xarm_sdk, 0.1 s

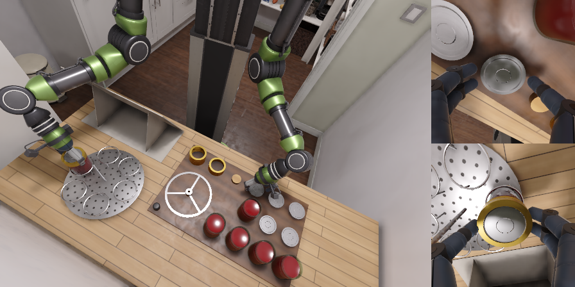R 473 -349 119, -1 -1 -100, -30 -95 1, 63, tips 0 -39 145, 12 41 147, -12 42 147. L 337 320 42, -1 1 -100, 39 -92 -2, 69, tips 0 43 146, 12 -43 147, -12 -42 146. Base. Camera 703 122 800, -56 -2 -83, -26 95 15
right.set_servo_cartesian([473.2, -348.6, 119.3, 179.6, 0.2, -17.4])
right.set_gripper_position(426)
right.move_thumb(0.0, -39.2, 144.6)
right.move_index(11.5, 40.6, 146.5)
right.move_middle(-11.5, 41.7, 146.5)
left.set_servo_cartesian([337.0, 319.6, 42.0, -179.1, 0.1, 22.9])
left.set_gripper_position(462)
left.move_thumb(0.0, 42.8, 145.6)
left.move_index(11.5, -43.3, 147.1)
left.move_middle(-11.5, -42.4, 146.4)
base.move(0.0, 0.0, 0.0)

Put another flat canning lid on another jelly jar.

right.set_servo_cartesian([472.8, -348.6, 110.2, 179.5, 0.1, -17.4])
right.set_gripper_position(327)
right.move_thumb(0.0, -10.3, 136.9)
right.move_index(11.5, 16.3, 142.3)
right.move_middle(-11.5, 16.6, 142.4)
left.set_servo_cartesian([336.3, 319.6, 32.0, -179.1, 0.0, 22.9])
left.set_gripper_position(478)
left.move_thumb(0.0, 44.1, 145.5)
left.move_middle(-11.5, -43.7, 146.3)
base.move(0.1, 0.0, 0.0)
